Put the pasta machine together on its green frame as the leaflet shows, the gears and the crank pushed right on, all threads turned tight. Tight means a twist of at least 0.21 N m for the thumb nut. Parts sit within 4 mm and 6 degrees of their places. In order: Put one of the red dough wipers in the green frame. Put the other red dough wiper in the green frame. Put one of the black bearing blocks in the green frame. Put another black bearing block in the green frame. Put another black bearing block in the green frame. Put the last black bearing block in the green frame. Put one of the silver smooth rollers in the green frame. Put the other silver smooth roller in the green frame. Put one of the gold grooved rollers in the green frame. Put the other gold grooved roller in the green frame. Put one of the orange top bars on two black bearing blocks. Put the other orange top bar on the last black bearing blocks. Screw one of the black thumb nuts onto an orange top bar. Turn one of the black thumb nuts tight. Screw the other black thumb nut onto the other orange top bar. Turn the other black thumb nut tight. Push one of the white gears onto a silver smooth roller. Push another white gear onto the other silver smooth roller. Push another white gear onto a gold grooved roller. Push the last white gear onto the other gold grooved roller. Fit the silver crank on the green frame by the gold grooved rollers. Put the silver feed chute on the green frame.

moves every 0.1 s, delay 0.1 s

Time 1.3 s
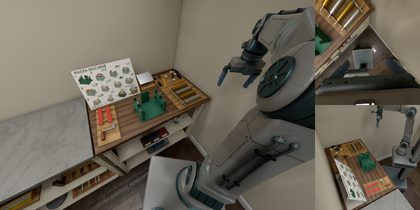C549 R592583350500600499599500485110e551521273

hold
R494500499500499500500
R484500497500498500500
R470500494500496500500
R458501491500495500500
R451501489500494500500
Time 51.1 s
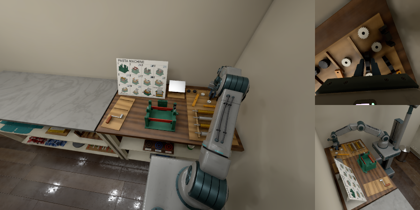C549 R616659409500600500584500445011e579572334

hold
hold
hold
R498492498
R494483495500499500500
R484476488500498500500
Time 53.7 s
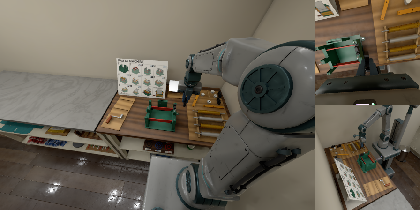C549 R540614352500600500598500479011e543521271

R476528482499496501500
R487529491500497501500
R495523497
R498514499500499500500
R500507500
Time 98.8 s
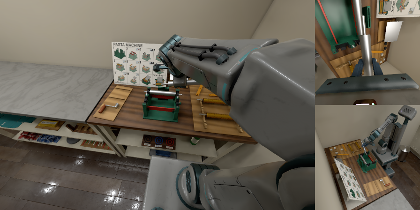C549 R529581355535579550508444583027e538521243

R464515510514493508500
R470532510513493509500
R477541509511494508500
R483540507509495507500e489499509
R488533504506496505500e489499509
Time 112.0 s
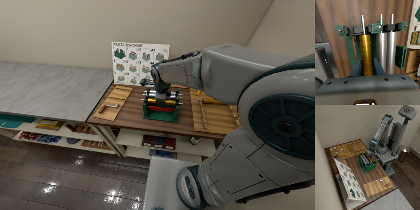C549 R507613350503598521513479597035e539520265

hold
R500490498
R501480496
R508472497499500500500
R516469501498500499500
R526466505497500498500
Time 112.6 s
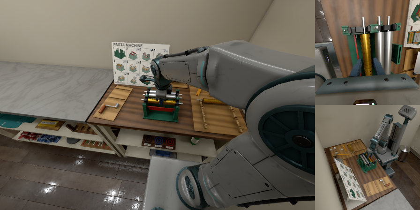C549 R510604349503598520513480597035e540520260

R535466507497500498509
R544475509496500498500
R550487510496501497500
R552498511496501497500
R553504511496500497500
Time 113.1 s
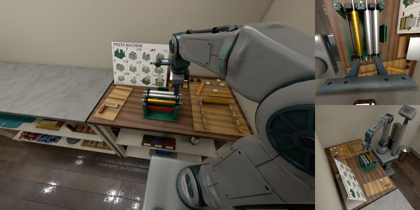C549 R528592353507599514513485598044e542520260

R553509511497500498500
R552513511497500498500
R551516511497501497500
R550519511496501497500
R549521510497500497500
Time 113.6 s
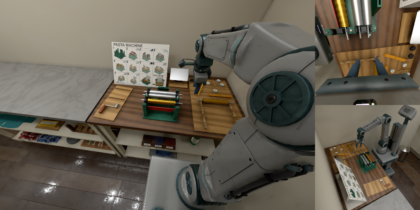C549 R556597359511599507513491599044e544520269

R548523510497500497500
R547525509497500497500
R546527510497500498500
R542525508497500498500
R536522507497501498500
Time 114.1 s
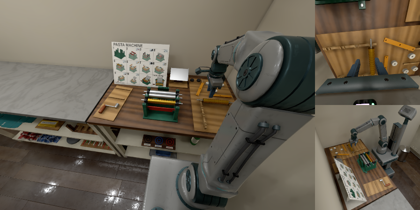C549 R582610364515599501513497599044e548524283

R526516506
R518511504499500499500
R510506502
R505503501
R502501500500500499500
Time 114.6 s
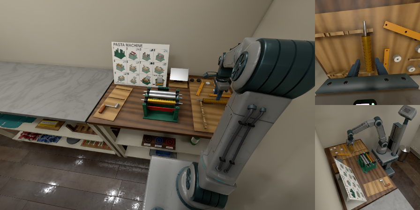C549 R595618366516599497513501599044e553527293

hold
hold
hold
hold
R501507500
R502515499
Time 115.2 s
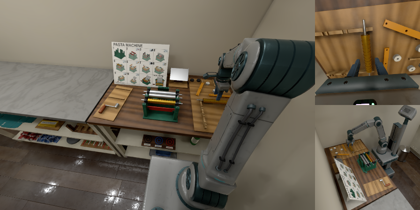C549 R595618367517598497513500599044e553527293

R503519499
R503517500
R503515500
R502513500
R501509500
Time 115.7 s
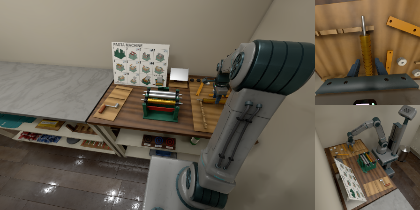C549 R596627366517598497514501599044e554529297

R501505500
hold
hold
R500500499500500500460
R500500500500500500460
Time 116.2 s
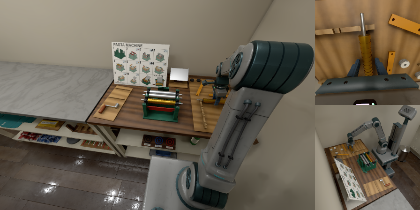C549 R597629366517598497513501599044e555529297

R500500500500500500461
hold
hold
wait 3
R500490500
R500479500501500500500
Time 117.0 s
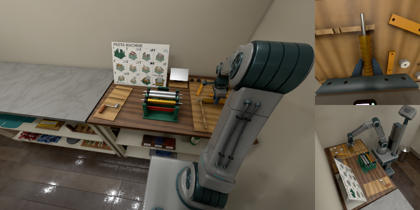C549 R597629366517598497514501599027e555529297

R500465500502500500500
R498455500504500499500
R489451501507500499500
R476454500509500499500
R462465499511500498500
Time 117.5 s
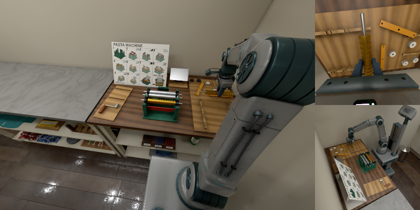C549 R594609366518598505514493599027e552525288

R453477499513500498500
R447486499514500498500
R445491499513500499500
R445492498513500499500
R445493498513500499500
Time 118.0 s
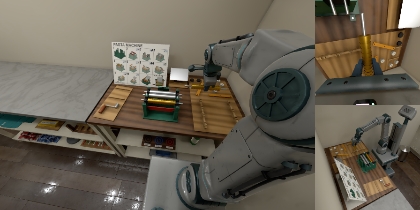C549 R565599366522593530513467593027e544520264

R445493498512500499500
R445493499511500499500
R445494499511500499500
R445493498511500499500
R446494494511500499500
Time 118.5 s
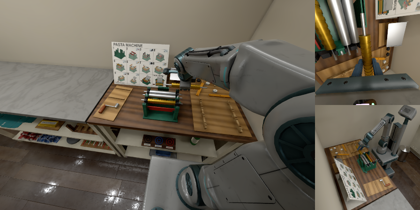C549 R535596365525584549512447584027e541520255

R447493489511500499500
R452495479511500499500
R458498471511500499500
R468507465511500499500
R477516464510500499500
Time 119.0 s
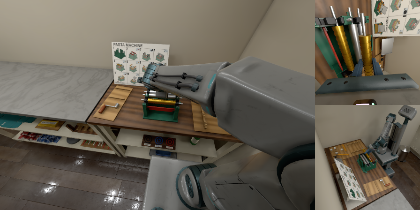C549 R513594356527572564510432573027e540520249

R486520471508500499500
R493517480506500499500
R497512489504500500500
R498506494
R499502497
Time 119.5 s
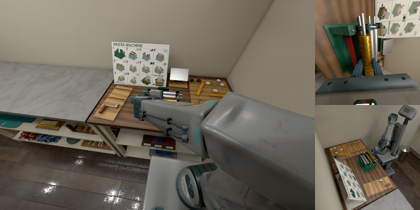C549 R507602344528563572509423564027e539521242

hold
hold
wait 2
R500503500
R499507500
R499508500
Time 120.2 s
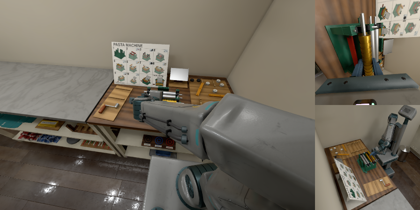C549 R507603344528564572509424564027e539521243

R500507500
R500508500
R500509500
R500510500
R501509499
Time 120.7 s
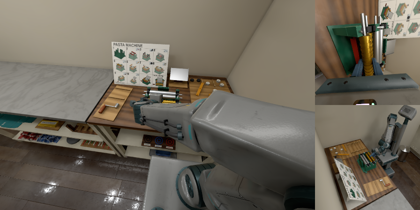C549 R507608344528564572509424564027e538521247

R501507499
R500504500
hold
hold
hold
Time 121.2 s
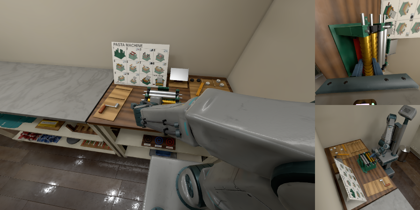C549 R507611344528563572509424564027e538520250

R501501500500500500510
R501501500500500500508
hold
hold
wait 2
R497493493
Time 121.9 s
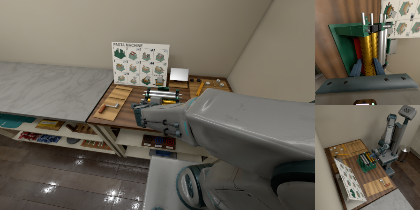C549 R507612344528563572509424564035e538520250

R495486487
R494475487500501501500
R495466493499503501500
R496456498499504502500
R497449501500504502500
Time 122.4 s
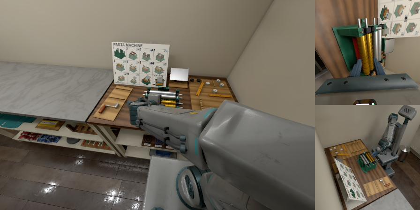C549 R505602339529564571511424564035e540521240

R498446502500504503500
R498446504499505503500
R500447507499507504500
R503451512499509505500
R510463519498512506500
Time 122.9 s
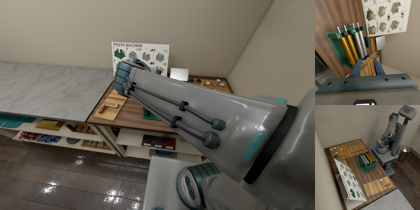C549 R504571342531567567523426564035e542522236

R517478526498515508500
R523494530498517509500
R526505529498517509500
R528510525498516509500
R529511522498516509500
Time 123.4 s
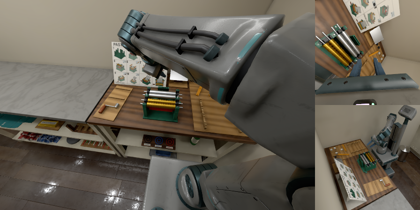C549 R513564354537575555548434557035e540520248

R531510520497516509500
R531510519497516509500
R532510518498517509500
R531510517498517509500
R531511517497516509500
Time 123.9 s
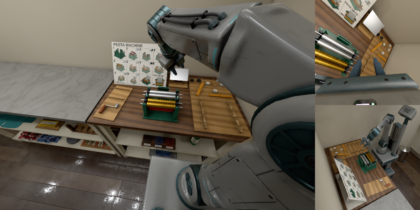C549 R529570364538583540573446542035e539520259

R532512516497516509500
R532513516498516509500
R531515517498516509500
R530519518497516509500
R530522519497516509500
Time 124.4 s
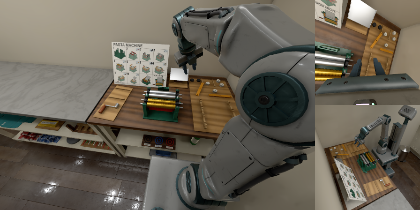C549 R546577373533591525591462519035e542521272

R530525520498516509500
R529529520498516509500
R528533521498516509500
R527537522498516509500
R527539522497516509500
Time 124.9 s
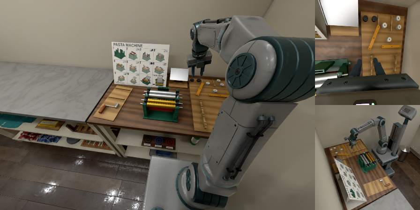C549 R563593385521597511597480489035e549527293

R526540523497515509500
R526541524498515508500
R525540523498515508500
R523537521498514508500
R521532518499512507500
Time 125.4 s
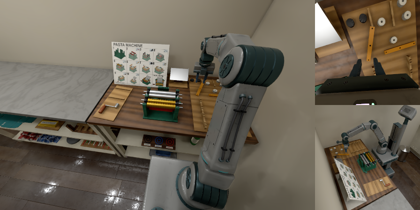C549 R576614397507600501592494462035e559539313

R515524513499509505500
R510516509500506503500
R505509506500504502500
R503503503
hold
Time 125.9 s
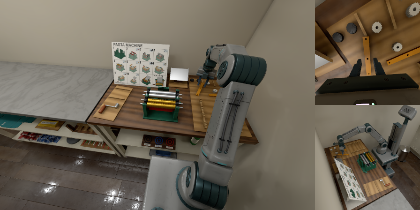C549 R583624402500600499587500450035e563545319

R500500500
hold
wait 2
R499508497
R498516496
R498518496
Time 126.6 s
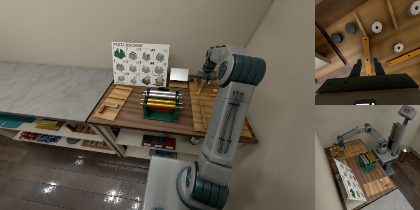C549 R582628402500600499587500450035e563545319

R498515498
R499510499
R500506500
hold
R500501500
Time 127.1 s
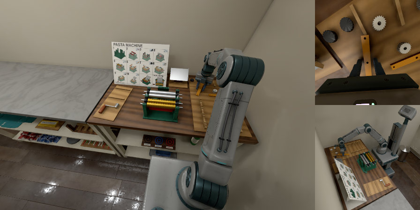C549 R582633401500600499587500450035e563546320

R500500500500500500465
hold
hold
hold
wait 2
R497492497
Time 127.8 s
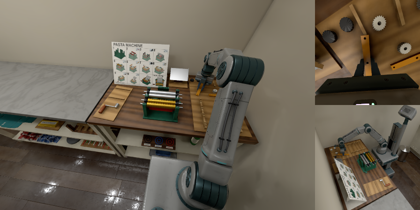C549 R582633401500600499587500450018e563546320

R493484493500499500500
R483478484500496500500
R475477476500494500500
R469474471500493500500
R468473470499493500500
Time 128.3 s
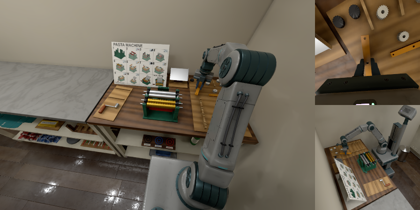C549 R574623394500600500590500456018e559539313

R469473470499494500500
R469472470499494500500
R469471470500493501500
R469471471500493501500
R469472471499493500500
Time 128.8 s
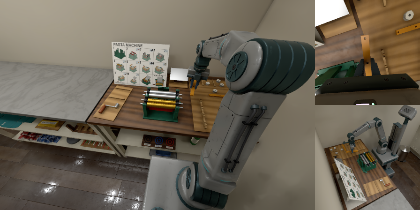C549 R557609378500600500594500467018e551528295

R468474470499493500500
R466480468500493500500
R466485467500493500500
R467492468499493500500
R470498472499494501500
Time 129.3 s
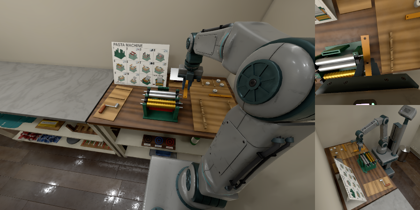C549 R538597359500600499598499481018e544521274

R477501479500495501500
R484502485500497500500
R491502491
R495501496
hold
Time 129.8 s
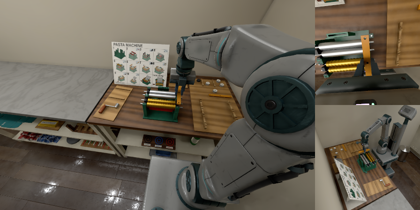C549 R530598352500600499599500486018e542520268

hold
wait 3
R500503499498499500500
R500505499496499501500
R500506500496500501500
R501506500496500501500
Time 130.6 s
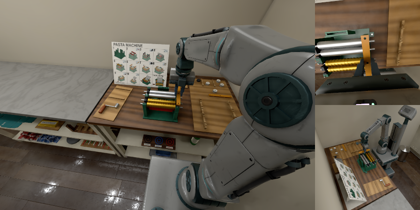C549 R530600352499600495599500487018e542521269

R501504500
R500504500499500500500
R500504500
R500505500
hold
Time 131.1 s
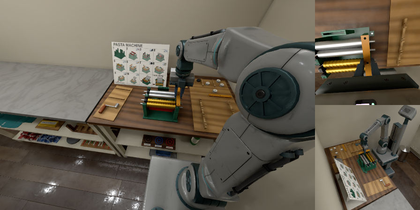C549 R530603352499600492599500486018e542521272

R500501500
hold
hold
R500505500
R500509499
R500509499
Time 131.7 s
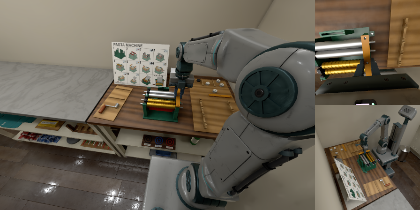C549 R530605352499600492599500486018e542521273

R500505500
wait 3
R500502500
R500500499500500500511
hold
hold
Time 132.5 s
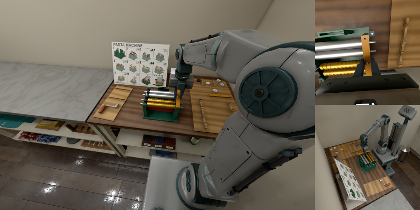C549 R530605352499600493599500486029e542521272

hold
hold
R500499500
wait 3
R501490501
R502481501500501500500
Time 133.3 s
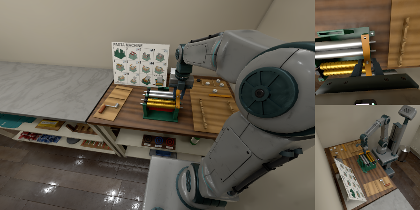C549 R530605352499600493599500486029e542521272

R508479503500506500500
R516483506500512500506
R527492511500517499500
R535499513500519499500
R539504515501519499500
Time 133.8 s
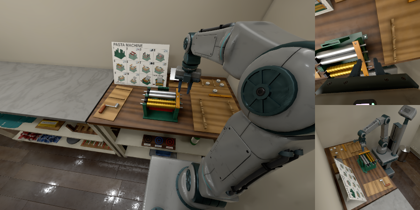C549 R538597355499600493595499468035e543521272

R540504516501519499500
R540505516501519499500
R541506516501519499500
R541506515500519499500
R540505515500519499500
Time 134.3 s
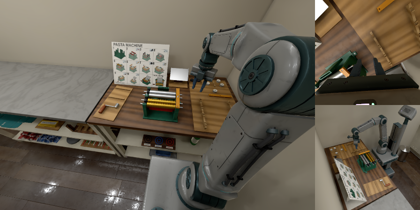C549 R560599363498600495577499437035e548523280

R540506516501520499500
R541506515501520499500
R540508515501519499500
R538511515501519499500
R537513514501519499500
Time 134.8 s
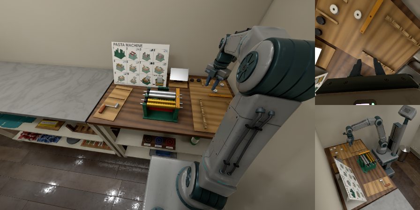C549 R583604372498600497546498411035e555527293

R536515514501519499500
R536518513501519499500
R534521513501519499500
R533523513501520499500
R531525512500519499500
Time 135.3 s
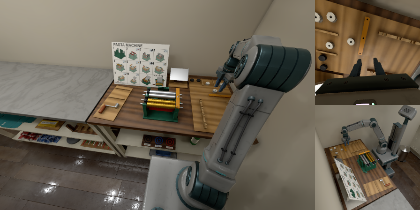C549 R602614379498600499512499401035e563534304

R527524510500517499500
R523522509501514499500
R516515506501510499500e511510509
R511510504501507499500
R506505502
